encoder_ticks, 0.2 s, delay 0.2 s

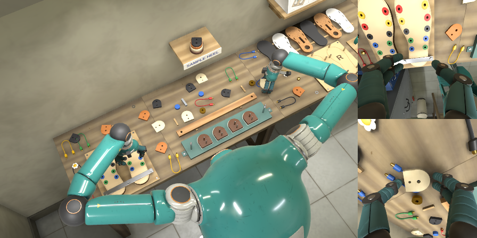R joints 46 88 -36 103 84 -72 -118, 463 -428 22, 13 3 -99, -83 55 -9, 63, tips 0 -41 146, 12 39 146, -12 39 147. L joints 96 97 -72 130 -79 82 -45, 374 303 143, 0 0 -100, -18 -98 0, 59, tips 0 39 146, 12 -37 147, -12 -38 147. Torso joints 434. Base. Camera -219 316 1475, 44 -17 -88, -47 -88 -6
2566,3046,1636,3225,3001,1233,702,63,0,-41,146,12,39,146,-12,39,147,3135,3150,1224,3526,1144,2978,1537,59,0,39,146,12,-37,147,-12,-38,147,434,0,0,2048

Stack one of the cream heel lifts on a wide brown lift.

2565,3046,1636,3226,2999,1235,703,50,0,-33,146,12,33,146,-12,32,147,3135,3150,1224,3525,1144,2979,1537,59,0,38,145,12,-37,147,-12,-37,147,434,0,0,2048
